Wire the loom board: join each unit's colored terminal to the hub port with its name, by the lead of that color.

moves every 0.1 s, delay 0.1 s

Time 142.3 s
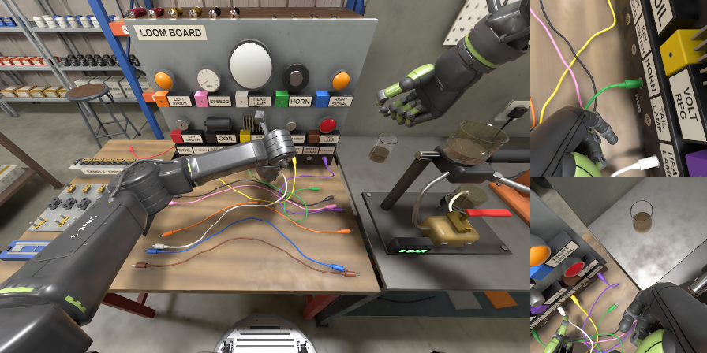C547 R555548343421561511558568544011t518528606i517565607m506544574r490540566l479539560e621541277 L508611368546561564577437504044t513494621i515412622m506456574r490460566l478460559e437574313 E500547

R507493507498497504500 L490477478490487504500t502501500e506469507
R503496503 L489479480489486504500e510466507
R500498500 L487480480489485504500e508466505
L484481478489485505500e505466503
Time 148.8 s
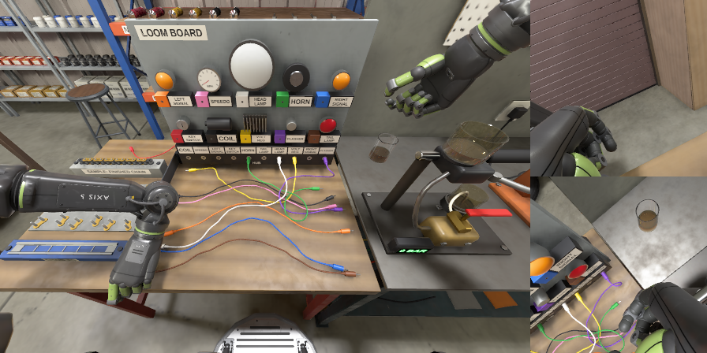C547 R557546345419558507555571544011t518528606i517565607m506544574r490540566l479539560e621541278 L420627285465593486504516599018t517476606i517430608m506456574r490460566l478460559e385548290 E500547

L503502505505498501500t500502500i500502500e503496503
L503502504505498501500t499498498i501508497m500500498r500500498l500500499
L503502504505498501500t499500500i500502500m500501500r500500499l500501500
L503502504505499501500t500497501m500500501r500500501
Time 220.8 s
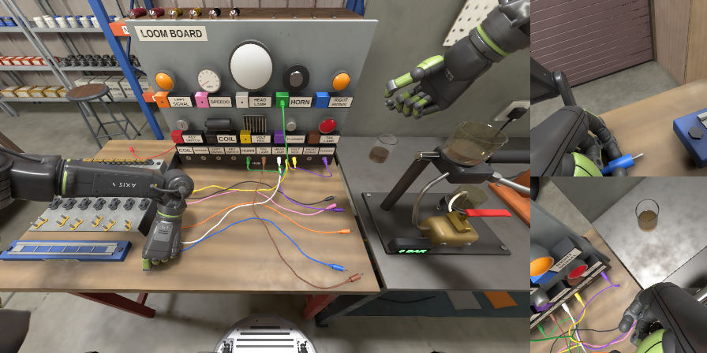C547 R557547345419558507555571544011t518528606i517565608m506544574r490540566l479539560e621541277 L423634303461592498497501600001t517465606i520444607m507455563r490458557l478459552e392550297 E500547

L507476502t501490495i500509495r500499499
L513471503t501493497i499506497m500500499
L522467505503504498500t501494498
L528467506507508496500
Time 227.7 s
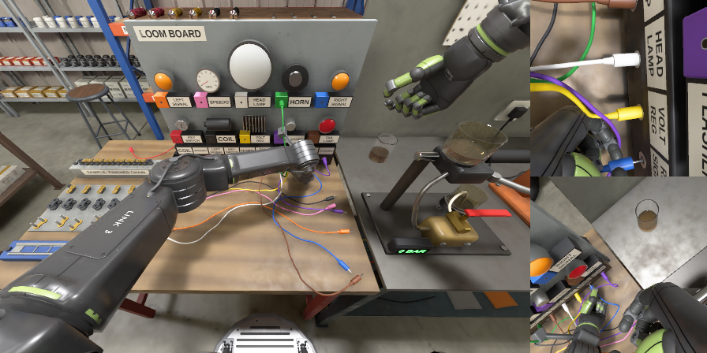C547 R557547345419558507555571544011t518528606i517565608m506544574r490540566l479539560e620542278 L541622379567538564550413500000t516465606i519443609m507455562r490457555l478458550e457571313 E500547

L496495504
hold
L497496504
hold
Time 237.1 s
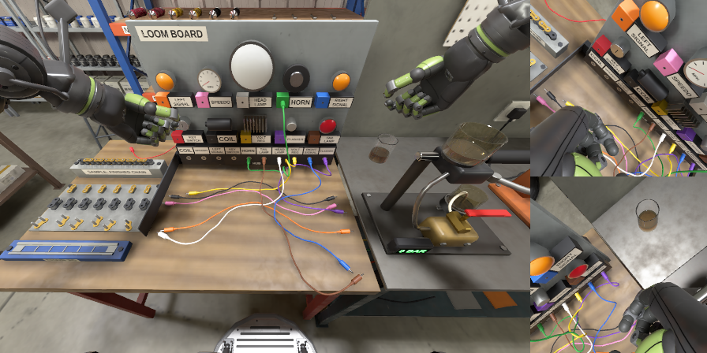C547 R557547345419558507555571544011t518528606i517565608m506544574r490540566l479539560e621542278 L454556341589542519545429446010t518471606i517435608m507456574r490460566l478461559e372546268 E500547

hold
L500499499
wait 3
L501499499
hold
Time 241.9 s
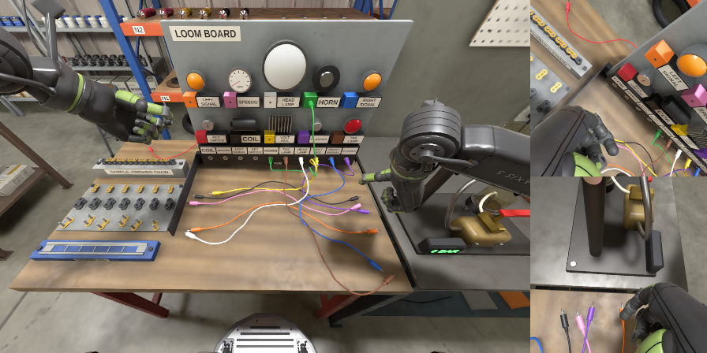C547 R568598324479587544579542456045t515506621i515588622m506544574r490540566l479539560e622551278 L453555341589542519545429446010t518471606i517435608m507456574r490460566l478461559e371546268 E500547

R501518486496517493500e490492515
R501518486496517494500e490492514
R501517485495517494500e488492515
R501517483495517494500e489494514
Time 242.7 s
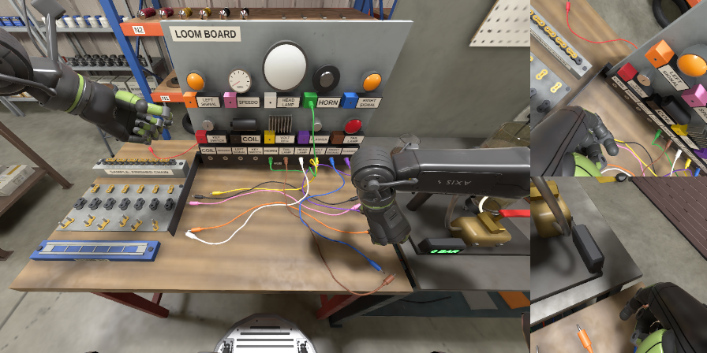C547 R570612311516592535556521420045t515506621i515588622m506544574r490540566l479539560e612544290 L453555341589542519545429446010t518471606i517435608m507456574r490460566l478461559e371546268 E500547

R501519467498508497500e498505503
R501520461
R501517463
R500513469
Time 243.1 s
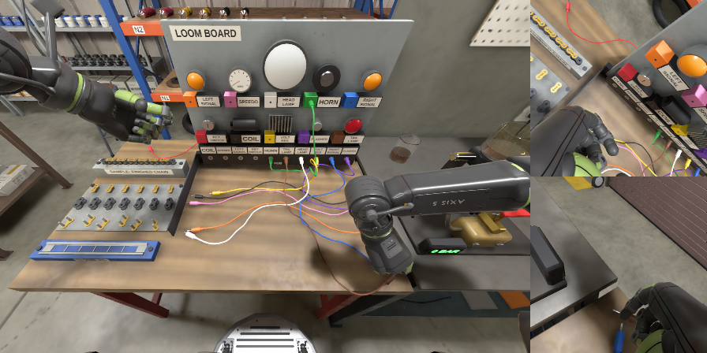C547 R571621296521592533551519416045t515506621i515588622m506544574r490540566l479539560e613547290 L453555341589542519545429446010t518471606i517435608m507456574r490460566l478461559e371546268 E500547

R500511477
R500509485
R500505492
hold
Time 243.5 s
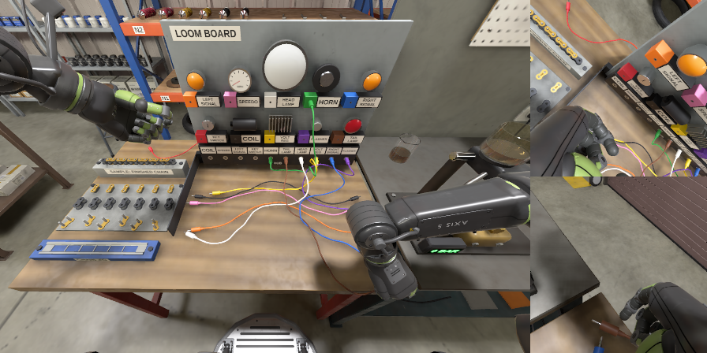C547 R571625289521592533551518416045t515506621i515588622m506544574r490540566l479539560e613551290 L453555341589542519545429446010t518471606i517435608m507456574r490460566l478461559e372546268 E500547

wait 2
R501499501
R500499503
R499500504
R499500505
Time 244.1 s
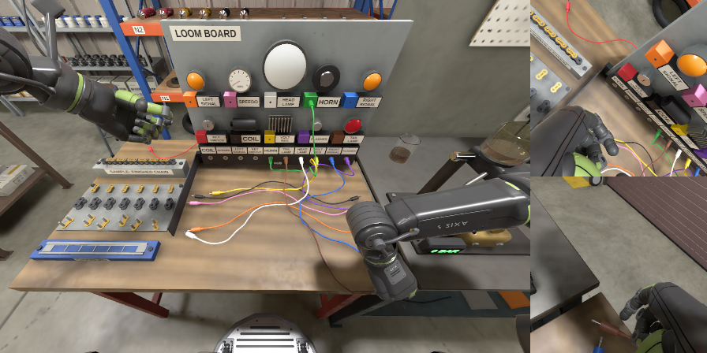C547 R570625290521592533551518416045t515506621i515588622m506544574r490540566l479539560e613551290 L453555341589542519545429446010t518471606i517435608m507456574r490460566l478461559e372546268 E500547

R499500505
R499500505500501501500
R500500505
R500500504500500500500
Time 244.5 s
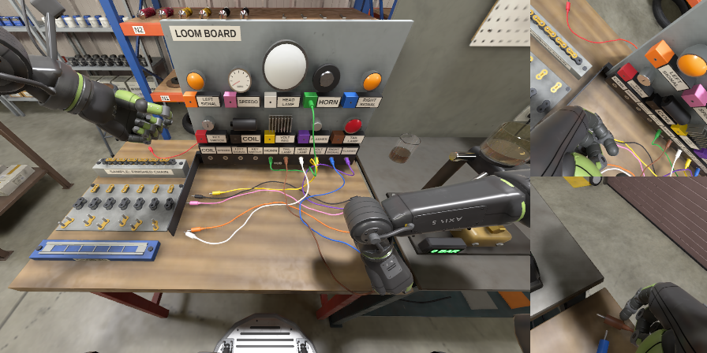C547 R570625293520593532550519415045t515506621i515588622m506544574r490540566l479539560e613551291 L453555341589542519545429446010t518471606i517435608m507456574r490460566l478461559e372546268 E500547

R499500504
R499500505
R499500505
R499500505
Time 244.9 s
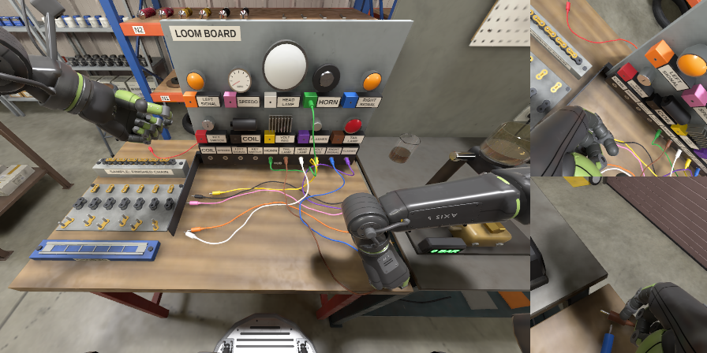C547 R569625295521593532550518415046t515506621i515589622m506544574r490540566l479539560e612551292 L453555341589542519545429446010t518471606i517435608m507456574r490460566l478461559e372546268 E500547

R500502504i501499500
R501504501
R501506500i501500501
R501506499t499500500
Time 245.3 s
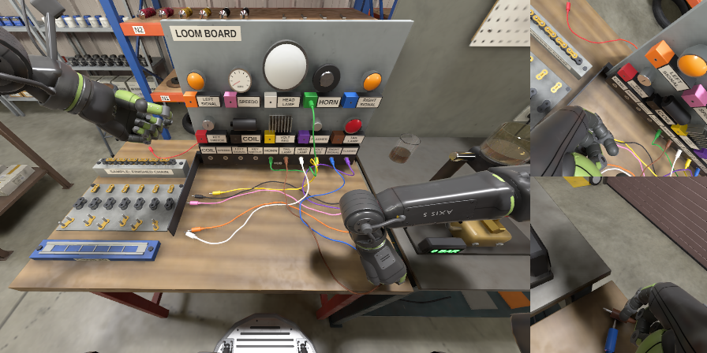C547 R569626296521592532550518415044t515506621i516585622m506544574r490540566l479539560e611551292 L453555341589542519545429446010t518471606i517435608m507456574r490460566l478461559e372546268 E500547

R501506498
R501499499t500499500i499506500
Ri498508500
Rt501500500i499506500
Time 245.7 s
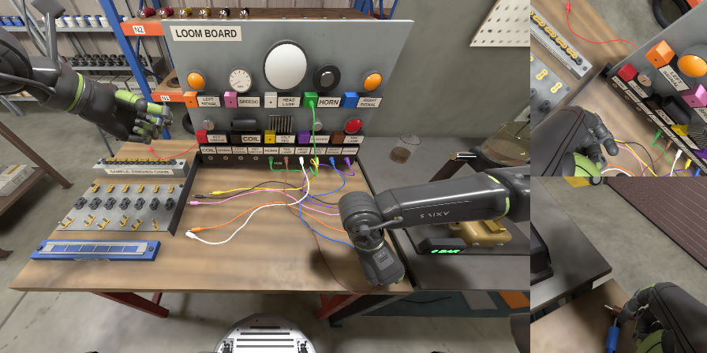C547 R569627296521593532550518415045t515505621i516587622m506544574r490540566l479539560e611551292 L453555341589542519545429446010t518471606i517435608m507456574r490460566l478461559e372546268 E500547

R501499498i499501500
Rt499500500
hold
Ri501499500
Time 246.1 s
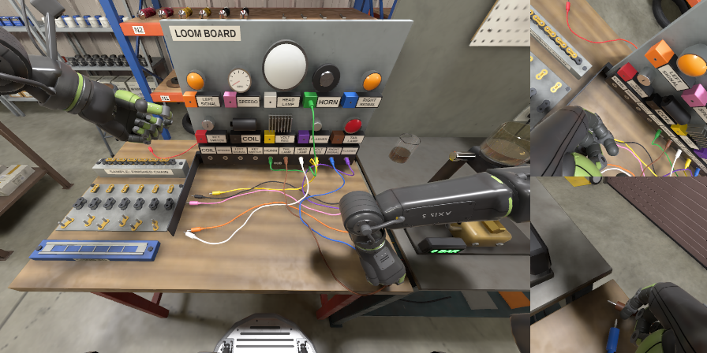C547 R569627296520592532550518416046t514506621i514590622m506544574r490540566l479539560e611551292 L453555341589542519545429446010t518471606i517435608m507456574r490460566l478461559e372546268 E500547

R500501499
R500503498
R500505498i500499500
R500504499500499500500
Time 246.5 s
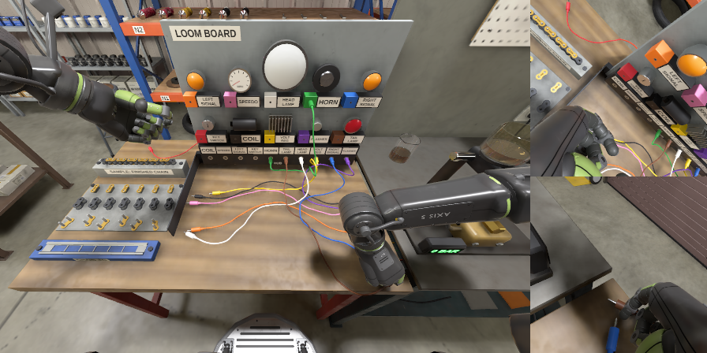C547 R569628296520592532550518415046t514505621i515588622m506544574r490540566l479539560e611552293 L453555341589542519545429446010t518471606i517435608m507456574r490460566l478461559e372546268 E500547

R499502502
R497501504
R496500505
R497500505
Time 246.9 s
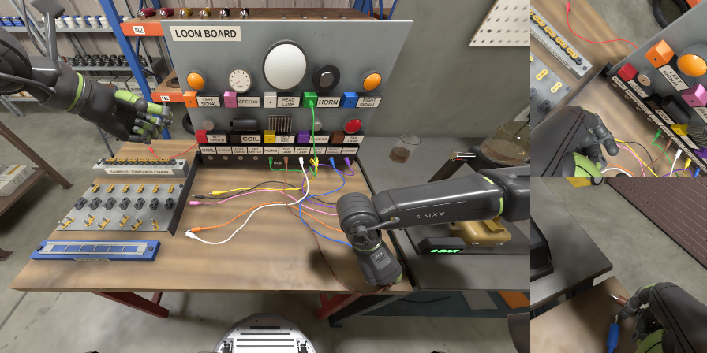C547 R568628297521593532551518416046t514505621i515589622m506544574r490540566l479539560e610553294 L453555341589542519545429446010t518471606i517435608m507456574r490460566l478461559e372546268 E500547

R497500505i499498500
R497500505
R497500505
R497500505i500498500
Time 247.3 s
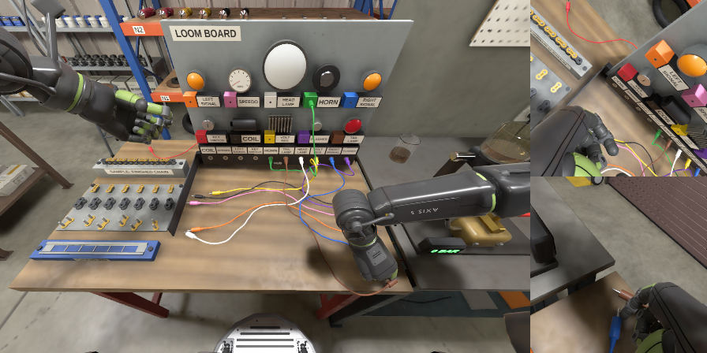C547 R567628299521593532551518416046t514505621i515589622m506544574r490540566l479539560e608552295 L453555341589542519545429446010t518471606i517435608m507456574r490460566l478461559e372546268 E500547

R497500505
R497500505i500497500
R497500504
R497500504
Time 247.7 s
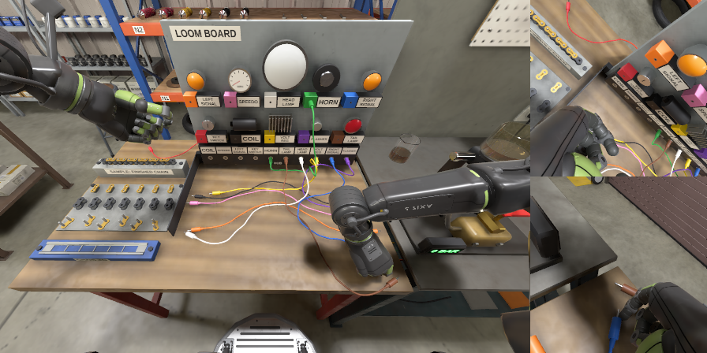C547 R565628302520593532551518416045t514505621i515587622m506544574r490540566l479539560e607552297 L453555341589542519545429446010t518471606i517435608m507456574r490460566l478461559e372546268 E500547

R497500504
R497500504
R497500504i500499500
R497500505
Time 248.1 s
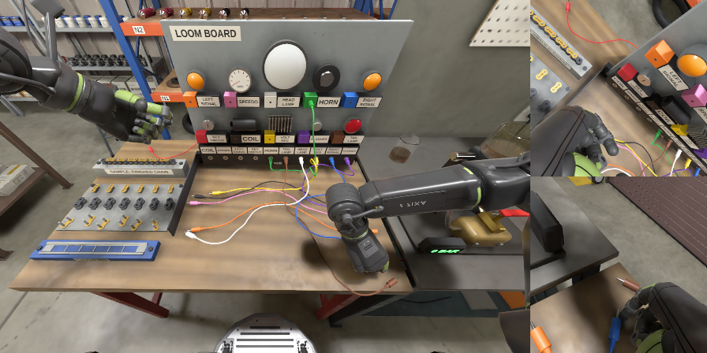C547 R564628304520592532551518416045t514505621i515587622m506544574r490540566l479539560e605553298 L453555341589542519545429446010t518471606i517435608m507456574r490460566l478461559e372546268 E500547

R497500505i500500501
R498499503t501500500
R500497500
R502496497i499499500
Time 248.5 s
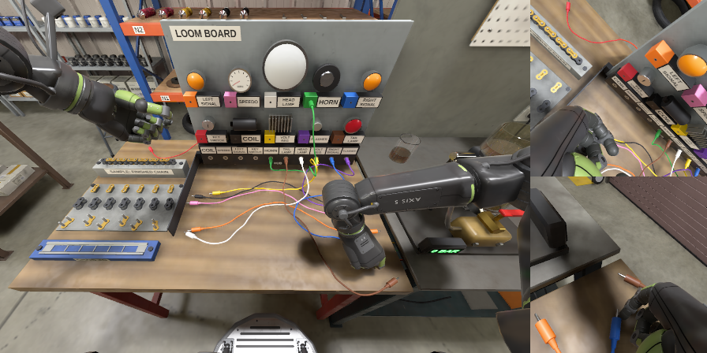C547 R563628305520593532551518416045t515505621i515588623m506544574r490540566l479539560e604552299 L453555341589542519545429446010t518471606i517435608m507456574r490460566l478461559e372546268 E500547

R503495496
R503494496
R503494496t499500500
R503495496t500500501i501501500
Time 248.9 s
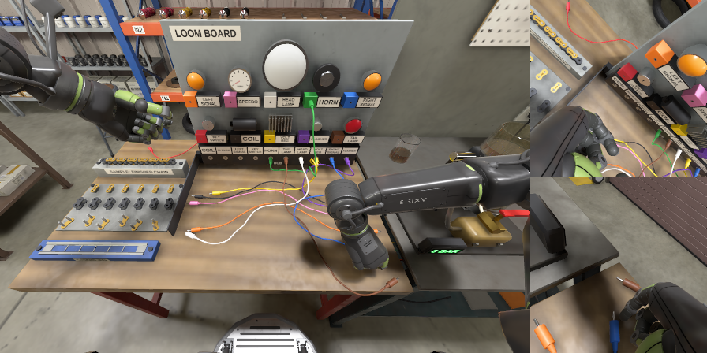C547 R564626304520592532551518416045t515506621i514587622m506544574r490540566l479539560e606551297 L453555341589542519545429446010t518471606i517435608m507456574r490460566l478461559e372546268 E500547

R503496496t500500501
R503497495t501500500
R503499494t500500499
R503499494
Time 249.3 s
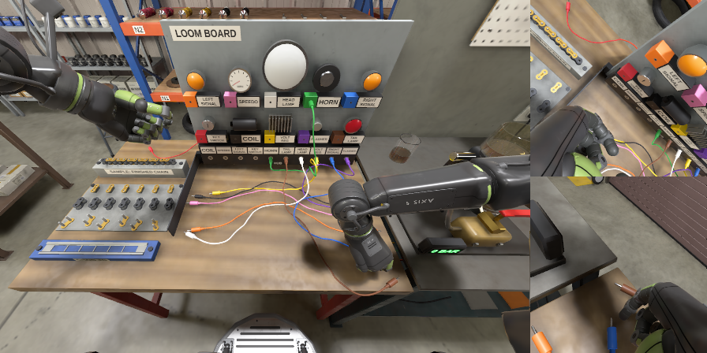C547 R565625302520592532551518416045t515506621i515588623m506544574r490540566l479539560e607551296 L453555341589542519545429446010t518471606i517435608m507456574r490460566l478461559e372546268 E500547

R503499494t499500500
R504499494t499500500
R504499495t499500500
R504499495
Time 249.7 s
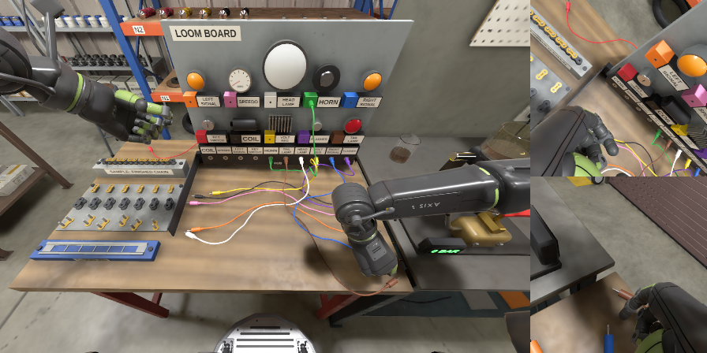C547 R566625300520592532551518416045t514506621i515588623m506544574r490540566l479539560e609551295 L453555341589542519545429446010t518471606i517435608m507456574r490460566l478461559e372546268 E500547

R503499494
R503499494
R504499494
R504499494
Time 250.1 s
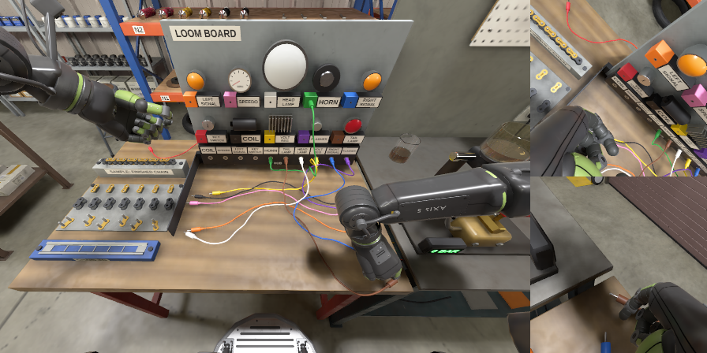C547 R568625297520592532551518416045t514506621i515588623m506544574r490540566l479539560e610551293 L453555341589542519545429446010t518471606i517435608m507456574r490460566l478461559e372546268 E500547

R503499494
R503499495
R504500495
R504500494
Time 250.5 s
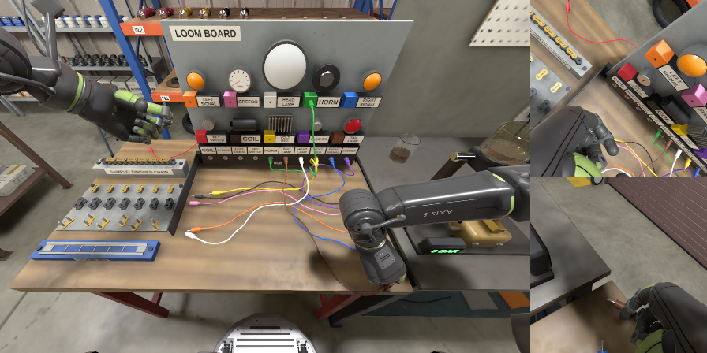C547 R569625296520592532551518416045t514506621i515588623m506544574r490540566l479539560e612551292 L453555341589542519545429446010t518471606i517435608m507456574r490460566l478461559e372546268 E500547

R504499494
R503499494
R503499494
R504499494
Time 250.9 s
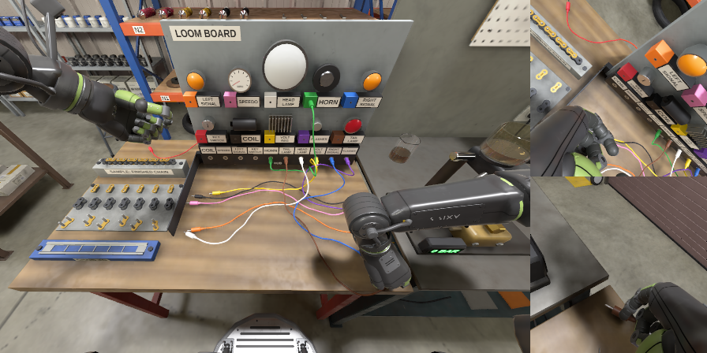C547 R570625294520592532551518416045t514506621i515588623m506544574r490540566l479539560e613551290 L453555341589542519545429446010t518471606i517435608m507456574r490460566l478461559e372546268 E500547

R504499494
R503499494e502496498
R503499495
R503500496
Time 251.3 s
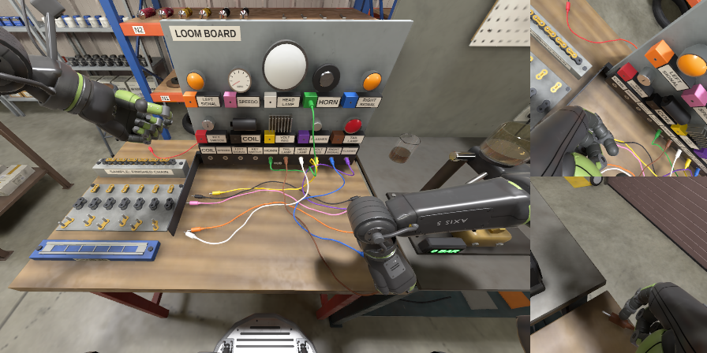C547 R572625292520592532551518416045t514506621i515588623m506544574r490540566l479539560e614551289 L453555341589542519545429446010t518471606i517435608m507456574r490460566l478461559e371546268 E500547

R502502497
R501504498
R500505499
R500504499
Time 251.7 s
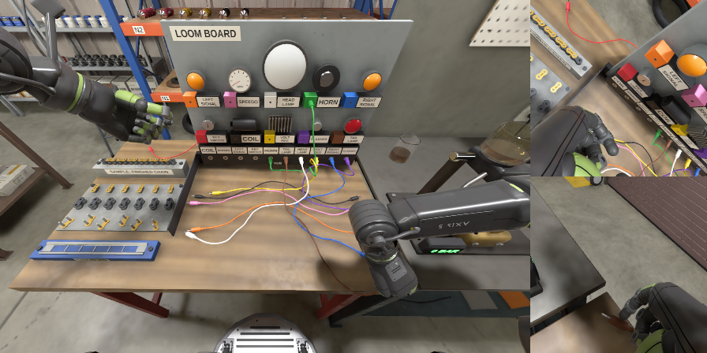C547 R572626291520592532551518416045t514506621i515588623m506544574r490540566l479539560e614552289 L453555341589542519545429446010t518471606i517435608m507456574r490460566l478461559e371546268 E500547

R500504499
R500504500
R500505500
R501505500i499498499
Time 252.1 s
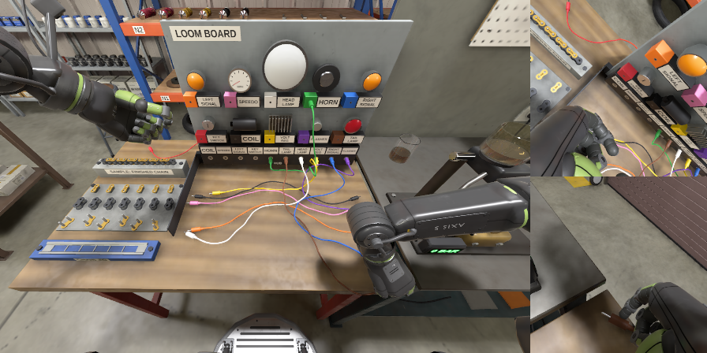C547 R572628291520592532551518416046t514506621i516590622m506544574r490540566l479539560e614553289 L453555341589542519545429446010t518471606i517435608m507456574r490460566l478461559e372546268 E500547

R501505500
R500499500i499498500
R500498500
hold
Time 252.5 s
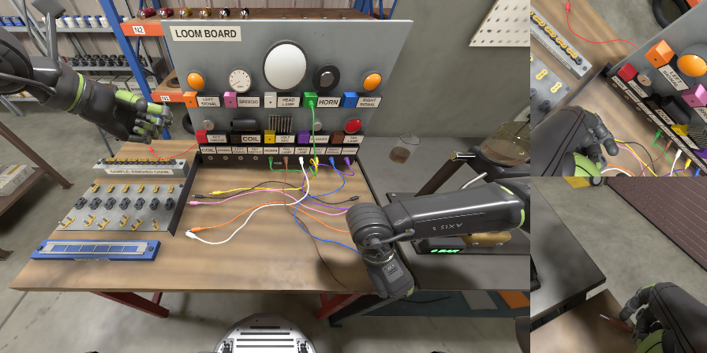C547 R572628291520593532551518416045t514506621i515587622m506544574r490540566l479539560e614553289 L453555341589542519545429446010t518471606i517435608m507456574r490460566l478461559e372546268 E500547

Ri500501500
Rt501500500
hold
hold
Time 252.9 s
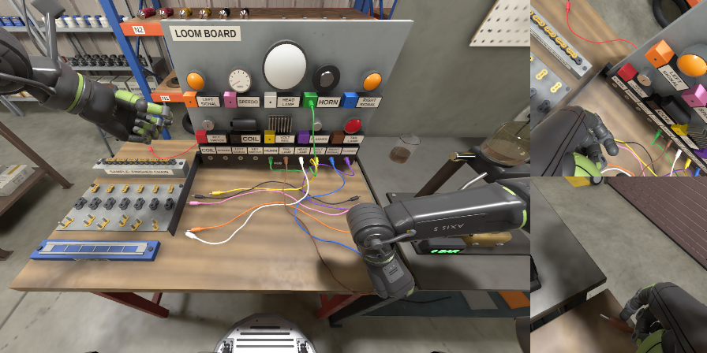C547 R572628291520592532551518416045t514506621i515588622m506544574r490540566l479539560e614553289 L453555341589542519545429446010t518471606i517435608m507456574r490460566l478461559e372546268 E500547

Ri501501501
R501499500
R499499503500501500500
R495500508
R494500509
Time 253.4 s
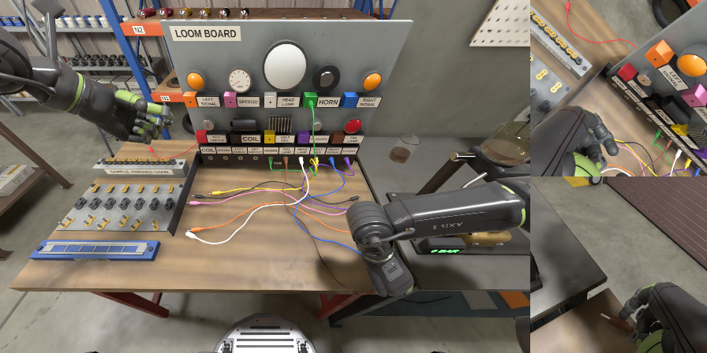C547 R571628293521593532550518415046t515506621i516589623m506544574r490540566l479539560e613553291 L453555341589542519545429446010t518471606i517435608m507456574r490460566l478461559e371546268 E500547

Ri499499500
Rt499500500
Rt500499500i499498499
Rt499500500i499497499
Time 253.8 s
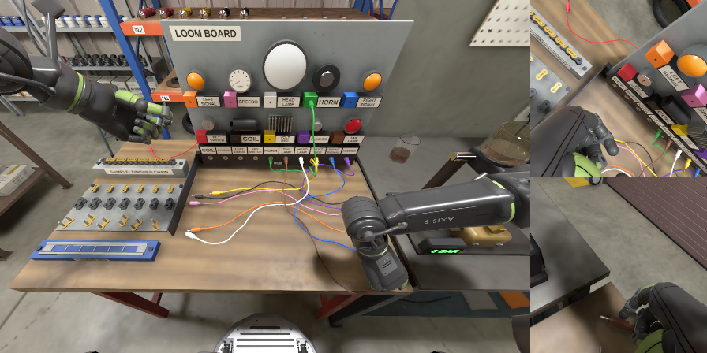C547 R570628294521593532550518415045t514506621i515589622m506544574r490540566l479539560e612553291 L453555341589542519545429446010t518471606i517435608m507456574r490460566l478461559e372546268 E500547

R501498499t501506494i501488485
R501495498t502513486i501488486
R501493497i501491489
R502493497t501509491i501492497
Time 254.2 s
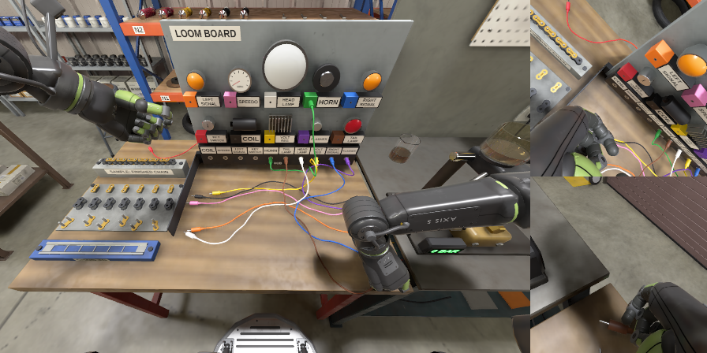C547 R570627293520593532550518415027t516517609i516575608m506544574r490540566l479539560e613552291 L453555341589542519545429446010t518471606i517435608m507456574r490460566l478461559e372546268 E500547

R502495496500499499500t501507497i501495500
R501499495498499497500t501509499i500495500
R500502494497498496500t501507500i501495500
R499503494497498496500t500500499i501495498m500499499r500501499l500500499
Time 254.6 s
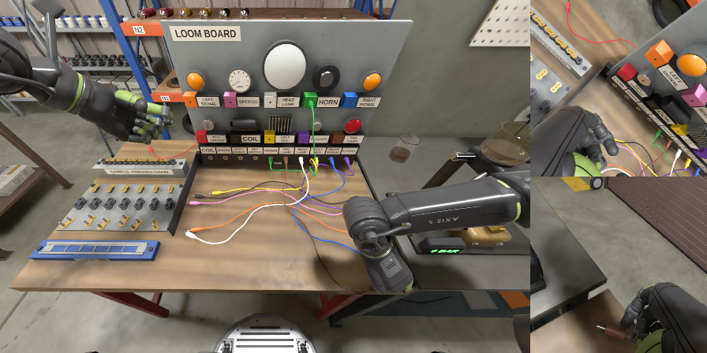C547 R571626292523592530552514416014t517527607i517568608m506544574r490540566l479539560e611552292 L453555341589542519545429446010t518471606i517435608m507456574r490460566l478461559e371546268 E500547

R499502494497498496500t500499500i500497500m500499500r500501500l501500500
R500502494496499497500t500501500l501500500
R500502494496499497500m500500501l500500501
R500503493497498496500t500506498i501493498m500501499r500500499l500500499
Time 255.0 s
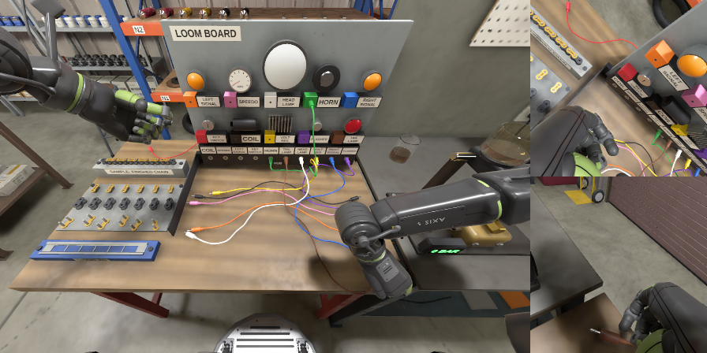C547 R571627289527593526555507417012t517527606i517566608m506543574r490541566l479539560e608554295 L453555341589542519545429446010t518471606i517435608m507456574r490460566l478461559e372546268 E500547

R500503493497498496500t500501500i500500499m500501500r500499500l499500500
R500502494497498496500i500502500
R500501495m500500501r500500501
R500500497499499499500i500501501l501500500
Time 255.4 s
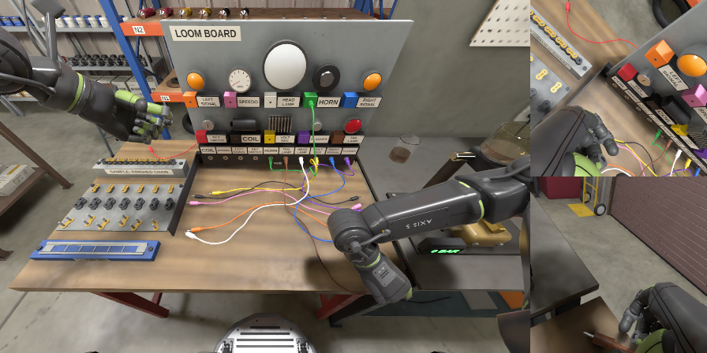C547 R571628287532592523557501418011t517529606i518565607m506544574r490540566l478539560e605556298 L453555341589542519545429446010t518471606i517435608m507456574r490460566l478461559e372546268 E500547

hold
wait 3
R501500500
hold
R501500499
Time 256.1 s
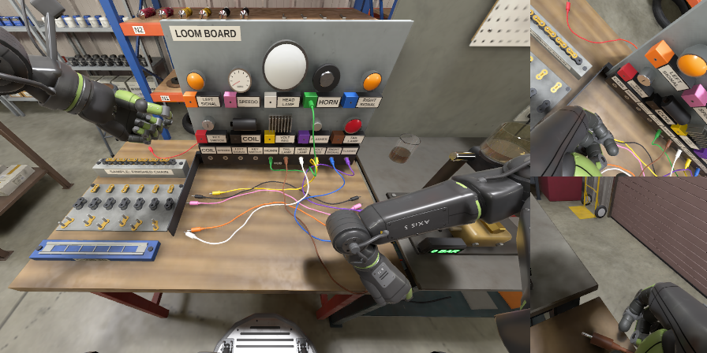C547 R571629287532592523558500418011t517529606i518566608m506544574r490540566l479539559e605556298 L453555341589542519545429446010t518471606i517435608m507456574r490460566l478461559e372546268 E500547

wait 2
R501500499
R503500500
R505501501
R506502501500499500500
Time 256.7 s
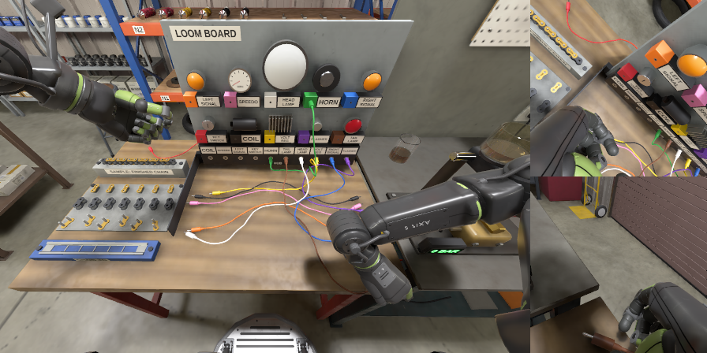C547 R572629288532592523558500418011t517529606i518566608m506544574r490540566l479539559e606556297 L453555341589542519545429446010t518471606i517435608m507456574r490460566l478461559e372546268 E500547

R506502501
R505501501500499500500
R505502501500499500500
R503503500
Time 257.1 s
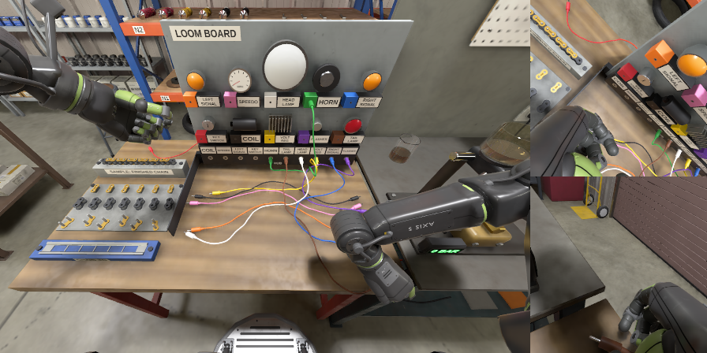C547 R574630288531592523559500419011t517529606i518566608m506544574r490540566l479539559e607556296 L453555341589542519545429446010t518471606i517435608m507456574r490460566l478461559e372546268 E500547

R501504499
R500505499
R500505499
R500504499
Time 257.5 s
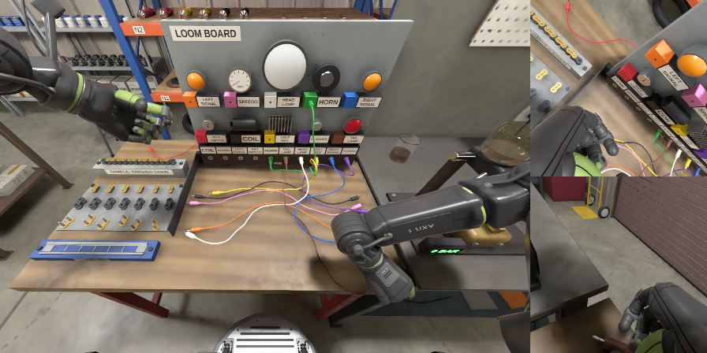C547 R574632288531592523559500419011t517529606i518566608m506544574r490540566l479539559e607557296 L453555341589542519545429446010t518471606i517435608m507456574r490460566l478461559e372546268 E500547

R500504499
R500505499
R501505499
R501499499
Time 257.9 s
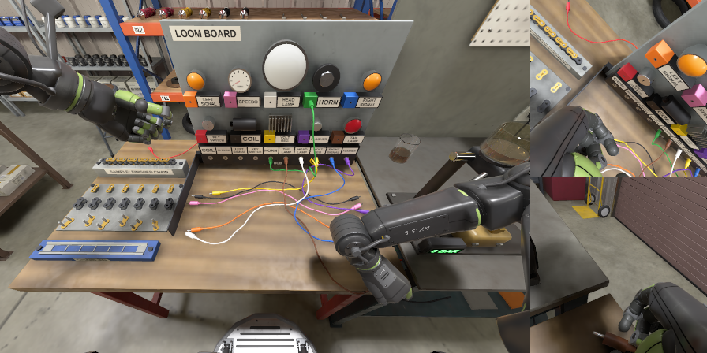C547 R574634288531592523559500420011t517529606i518565607m506544574r490540566l479539559e607558296 L453555341589542519545429446010t518471606i517435608m507456574r490460566l478461559e372546268 E500547

hold
hold
hold
hold
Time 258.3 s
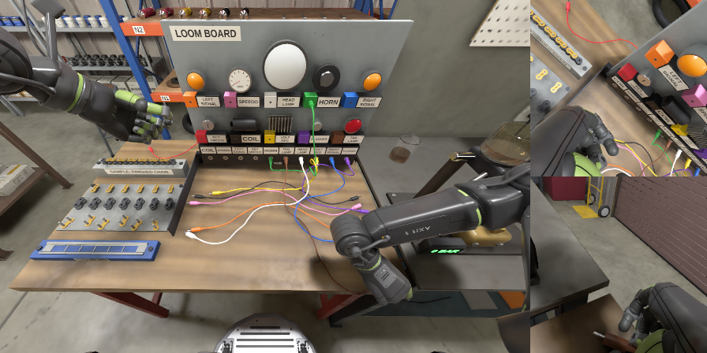C547 R574634288531592523559500419011t517529606i518565608m506544574r490540566l479539559e607558296 L453555341589542519545429446010t518471606i517435608m507456574r490460566l478461559e372546268 E500547

hold
Rt500505500i500495500
hold
R500500500i500495500
R500501500i500495500
Rt500501500i500495500
